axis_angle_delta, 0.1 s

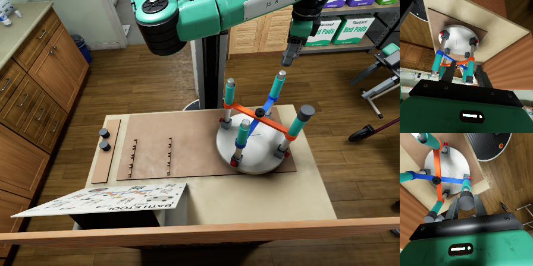R 405 193 373, -1 -1 -100, -92 40 0, 35. L 517 399 315, 8 -64 -76, 99 13 0, 50. Base. Camera 916 -107 766, -54 0 -84, 8 100 -5

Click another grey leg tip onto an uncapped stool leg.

right position: 0.0 -0.1 -0.5; rotation: 0.93 0.06 0.37 0.1; gripper: 2.6
left position: 0.0 -0.1 0.0
base: 0.0 0.0 0.0
